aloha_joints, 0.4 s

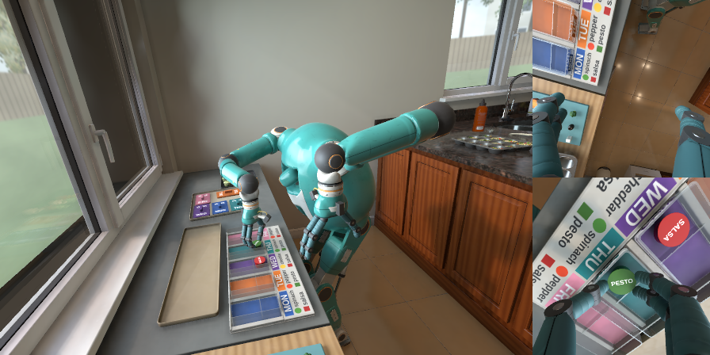R joints 106 10 -73 86 79 -91 61, 379 159 45, 1 2 -100, 81 59 2, 33, tips 0 -26 145, 12 26 146, -12 23 146. L joints 90 143 -73 130 -66 79 -168, 252 483 192, -1 2 -100, -100 -5 1, 126, tips 0 83 141, 12 -82 142, -12 -82 142. Torso joints 409. Base. Camera 582 982 604, -29 -89 -34, -93 34 -9
[1.570, 2.497, -1.269, 2.272, -1.149, 1.371, -2.930, 1.00, 0.000, 0.083, 0.141, 0.012, -0.082, 0.142, -0.012, -0.082, 0.142, 1.843, 0.179, -1.273, 1.499, 1.380, -1.582, 1.063, 0.26, 0.000, -0.026, 0.145, 0.012, 0.026, 0.146, -0.012, 0.023, 0.146, 0.409, 0.000, 0.000, 0.000]

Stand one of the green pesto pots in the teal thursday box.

[1.570, 2.497, -1.269, 2.272, -1.149, 1.371, -2.930, 1.00, 0.000, 0.083, 0.141, 0.012, -0.083, 0.141, -0.012, -0.083, 0.142, 1.844, 0.180, -1.273, 1.499, 1.380, -1.582, 1.064, 0.28, 0.000, -0.027, 0.145, 0.012, 0.027, 0.146, -0.012, 0.024, 0.146, 0.409, 0.000, 0.000, 0.000]
